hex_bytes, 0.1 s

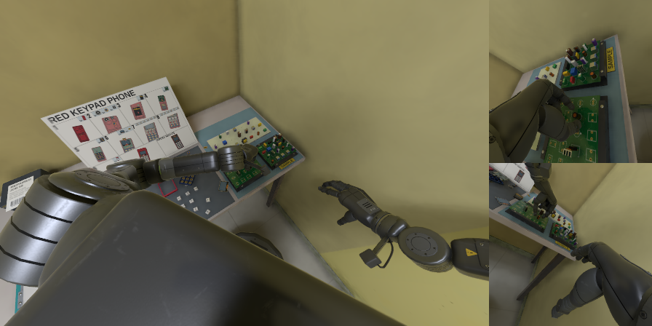R 278 518 167, -12 95 27, -37 -30 88, 96, tips 15 -12 123, 21 106 124, 4 106 125, -13 107 122, -28 104 102. L 22 581 358, 2 100 5, -43 5 -90, 12, tips 16 -27 124, 16 -64 126, 6 -44 65, -10 -42 58, -22 -41 52. Base. Head 26 57. Camera 1423, 0 85 53, 100 0 0

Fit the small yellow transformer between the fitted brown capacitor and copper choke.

8008008008008008000008008008008008008008008008008008008008008008007D77C278C7F3809845C617F97ED80180080080080080082180180581A802809813800800800800800
